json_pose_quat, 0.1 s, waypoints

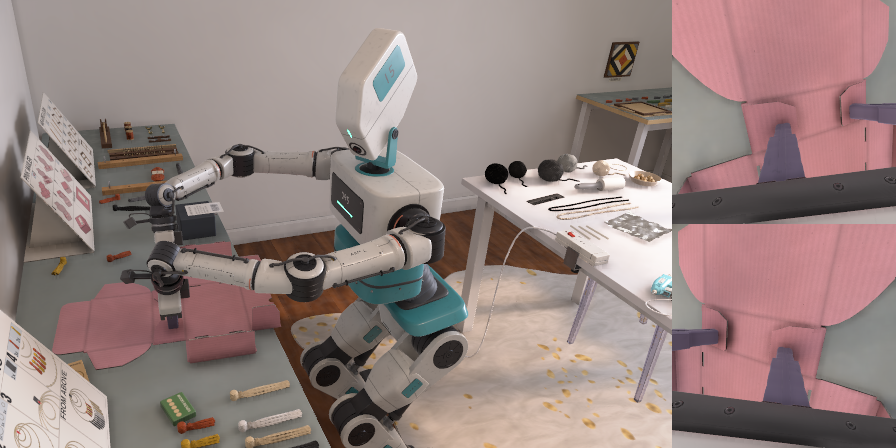R 599 -107 24, 3 37 -93, -11 -92 -37, 0. L 614 35 24, -4 -37 -93, -10 -92 37, 0. Base. Camera 717 1238 907, -36 -81 -46, -92 38 4
{"right": {"position": [0.599, -0.107, 0.024], "rotation": [0.189, -0.980, 0.055, -0.007], "gripper": 0.000}, "left": {"position": [0.614, 0.035, 0.024], "rotation": [0.189, 0.981, -0.053, -0.011], "gripper": 0.000}, "base": [0.000, 0.000, 0.000]}

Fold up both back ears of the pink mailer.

{"right": {"position": [0.600, -0.105, 0.022], "rotation": [0.189, -0.980, 0.055, -0.008]}, "left": {"position": [0.614, 0.034, 0.021], "rotation": [0.188, 0.981, -0.053, -0.010]}, "base": [0.000, 0.000, -0.001]}
